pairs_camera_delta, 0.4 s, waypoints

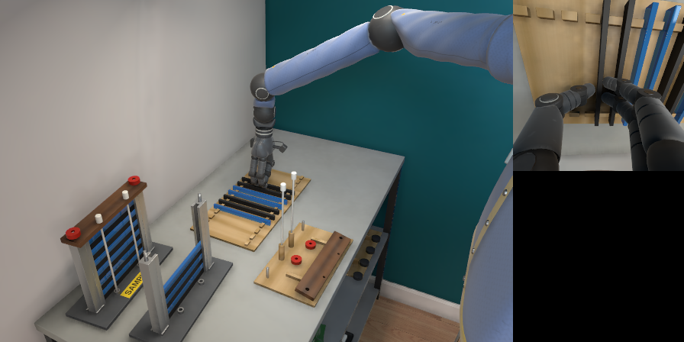R 24 33 1627, -1 89 46, -47 40 -79, 12, tips 0 -18 177, 15 17 178, -15 17 178. Base. Camera 907, -2 -86 -52

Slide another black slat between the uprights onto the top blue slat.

position x=+0 y=+4 z=+2 rotation rx=+0.1 ry=-0.1 rz=+0.0 grip=-2 thumb thumb_x=+0 thumb_y=+2 thumb_z=+0 index index_x=+0 index_y=-2 index_z=+0 middle middle_x=+0 middle_y=-2 middle_z=+0 | base forward=+0 left=+0 turn_left=+0.0
